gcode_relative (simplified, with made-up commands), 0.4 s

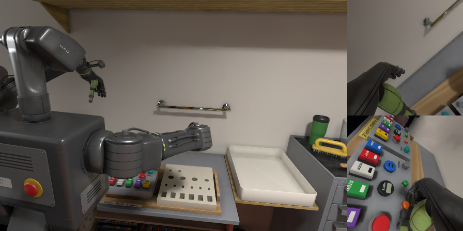R 500 -63 57, 1 0 -100, 23 97 0, 13, tips 17 27 107, 17 66 108, 7 43 73, -10 40 64, -21 38 56. L 528 149 427, 0 0 -100, -100 0 0, 96, tips 15 12 123, 21 -106 124, 4 -106 125, -13 -107 122, -28 -104 102. Base. Camera -393 -434 681, 93 20 -31, 22 -98 3

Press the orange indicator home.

T1 G91 G1 X0.7 Y10.5 Z16.7 A0.0 B0.5 C0.1 S12.5
T1 M100 (ring) 0.1 -0.1 0.9
T1 M100 (little) -0.7 0.0 1.1
